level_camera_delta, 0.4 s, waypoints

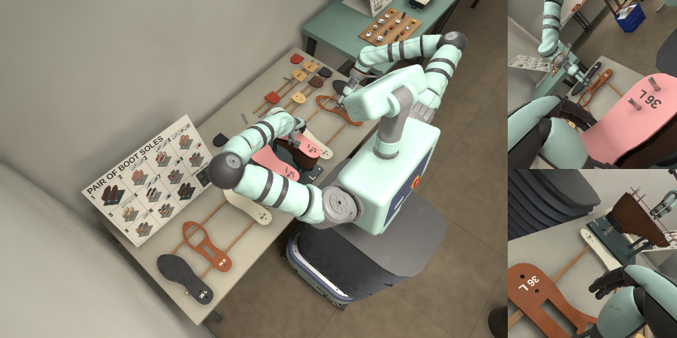R 395 1091 917, 0 100 0, -67 0 -74, 63, tips 13 2 105, 18 77 105, 3 77 105. L 148 971 659, 0 100 1, -66 1 -75, 53, tips 13 -5 104, 18 -70 105, 3 -73 105. Base. Camera 1158, 0 88 47, 100 1 0

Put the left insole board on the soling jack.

R501500499500500500501t500500500i500500500m500500500 L500502500500500501486t501483499i499510499m500507499 B500500500
